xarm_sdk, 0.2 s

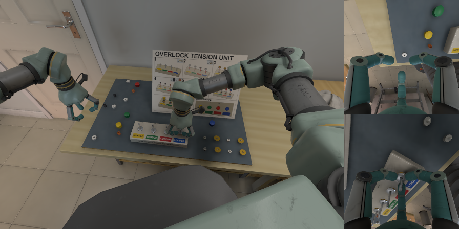R 447 -179 52, 0 0 -100, -90 44 0, 19, tips 0 -19 133, 15 8 133, -15 8 133. L 613 185 139, 0 0 -100, 0 -100 0, 36, tips 0 26 133, 23 -13 133, -23 -13 133. Base. Head -18 51. Camera 99 -24 662, 59 -20 -79, -32 -95 0
right.set_servo_cartesian([447.0, -179.1, 51.8, 179.8, -0.2, -116.2])
right.set_gripper_position(116)
right.move_thumb(0.0, -18.8, 132.7)
right.move_index(15.2, 8.4, 132.6)
right.move_middle(-14.8, 8.5, 132.7)
left.set_servo_cartesian([612.5, 185.1, 139.5, 179.9, -0.2, 0.0])
left.set_gripper_position(215)
left.move_thumb(0.0, 26.2, 132.7)
left.move_index(22.5, -12.7, 132.8)
left.move_middle(-22.5, -12.7, 132.8)
base.move(0.0, 0.0, 0.0)
head.move(-18.4, 51.5)

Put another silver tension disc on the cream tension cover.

right.set_servo_cartesian([447.0, -179.8, 44.2, 180.0, -0.1, -116.2])
right.set_gripper_position(128)
right.move_thumb(0.0, -20.3, 132.7)
right.move_index(16.7, 8.9, 132.5)
right.move_middle(-16.3, 8.9, 132.7)
left.set_servo_cartesian([612.6, 185.2, 139.4, 179.9, -0.2, 0.0])
left.move_thumb(0.0, 26.6, 132.8)
left.move_index(22.6, -12.8, 133.2)
left.move_middle(-22.6, -12.8, 133.2)
